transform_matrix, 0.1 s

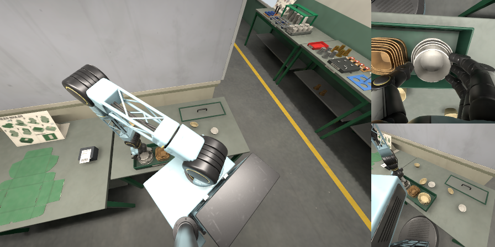R 513 167 103, 1 2 -100, 51 86 2, 89, tips 0 -59 176, 30 44 178, 0 54 178, -30 44 178. Base. Camera -9 158 1184, 40 -35 -85, -66 -75 0
matrix: -0.862 0.508 0.006 0.513 0.508 0.861 0.017 0.167 0.003 0.018 -1.000 0.103; gripper: 0.089; thumb: 0.000 -0.059 0.176; index: 0.030 0.044 0.178; middle: 0.000 0.054 0.178; ring: -0.030 0.044 0.178
base: 0.000 0.000 0.000

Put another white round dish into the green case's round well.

matrix: -0.861 0.508 0.005 0.513 0.508 0.861 0.021 0.168 0.006 0.021 -1.000 0.085; gripper: 0.075; thumb: 0.000 -0.053 0.175; index: 0.030 0.041 0.177; middle: 0.000 0.051 0.178; ring: -0.030 0.040 0.177
